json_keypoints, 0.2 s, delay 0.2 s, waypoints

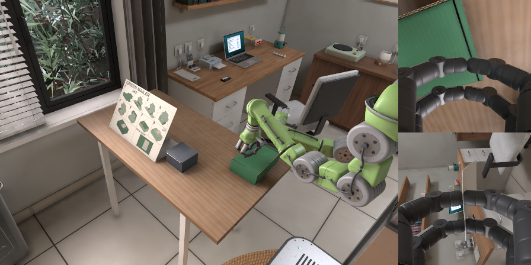R 556 -282 170, 35 -92 -17, -6 16 -98, 0, tips 18 -7 130, 18 5 130, -18 6 130, -18 -6 130. L 503 117 140, 0 -1 -100, 27 96 0, 0, tips 18 8 130, 18 -5 130, -18 -7 130, -18 7 130. Base. Camera 43 970 953, 54 -59 -60, -71 -71 7
{"right": {"points": [514.0, -171.1, 190.7, 556.7, -283.2, 179.8, 555.5, -279.9, 160.1], "thumb": [18.3, -7.1, 129.9], "index": [18.4, 5.1, 129.8], "middle": [-18.4, 6.3, 130.1], "ring": [-18.4, -5.8, 130.1]}, "left": {"points": [502.7, 117.8, 259.7, 505.7, 126.9, 139.6, 500.4, 107.6, 139.7], "thumb": [18.4, 8.3, 130.4], "index": [18.4, -4.7, 129.9], "middle": [-18.4, -6.6, 130.0], "ring": [-18.4, 6.7, 129.9]}, "base": [0.0, 0.0, 0.000]}

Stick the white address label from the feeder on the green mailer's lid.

{"right": {"points": [513.9, -170.2, 190.8, 556.5, -282.2, 179.5, 555.3, -278.9, 159.8], "thumb": [18.3, -3.9, 128.5], "index": [18.4, -0.8, 126.0], "middle": [-18.4, -1.7, 126.0], "ring": [-18.4, 2.6, 125.0]}, "left": {"points": [503.3, 115.7, 259.8, 506.1, 125.5, 139.8, 500.6, 105.4, 139.8], "thumb": [18.4, 6.9, 129.5], "index": [18.4, -2.6, 128.8], "middle": [-18.4, -4.5, 128.7], "ring": [-18.4, 5.2, 129.0]}, "base": [0.0, -0.4, 0.000]}
